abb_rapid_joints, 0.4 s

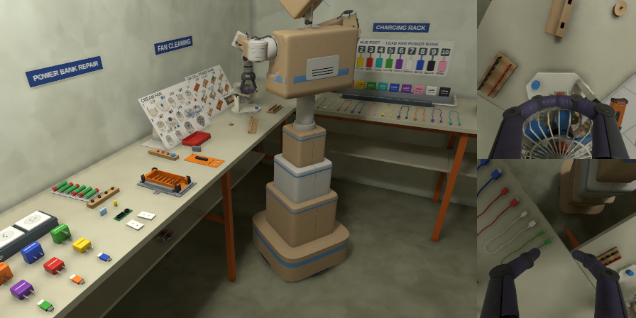R joints 114 43 -115 128 -73 8 83, 310 -280 1047, 0 0 -100, 1 100 0, 52, tips 0 -35 146, 0 34 147. L joints 94 -6 -118 49 -71 21 48, 475 108 983, 0 1 -100, 17 99 1, 0, tips 0 6 128, 0 -4 129. Torso joints 615. Base. Camera -1416 1046 1587, 81 -36 -46, -43 -90 -4
T_ROB_R: MoveAbsJ [113.5,42.9,-115.5,128.1,-72.6,7.6,83.1], vmax, fine, tool0;
T_ROB_R: g_MoveTo 52.2;
T_ROB_R: Set_thumb [0.0,-34.7,146.3];
T_ROB_R: Set_index [0.0,34.1,146.8];
T_ROB_L: MoveAbsJ [94.4,-6.1,-117.9,49.3,-70.9,20.7,48.0], vmax, fine, tool0;
T_ROB_L: g_MoveTo 0.0;
T_ROB_L: Set_thumb [0.0,5.9,127.7];
T_ROB_L: Set_index [0.0,-4.3,128.9];
Set_torso [615.3];
Set_base [0.0,0.0,0.0];

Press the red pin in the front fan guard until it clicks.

T_ROB_R: MoveAbsJ [113.7,43.0,-115.4,128.6,-72.7,7.6,83.5], vmax, fine, tool0;
T_ROB_R: Set_thumb [0.0,-34.5,146.3];
T_ROB_R: Set_index [0.0,34.3,147.0];
T_ROB_L: MoveAbsJ [97.3,-5.2,-116.1,51.4,-73.2,21.6,48.2], vmax, fine, tool0;
T_ROB_L: Set_thumb [0.0,-10.0,115.9];
T_ROB_L: Set_index [0.0,20.8,108.2];
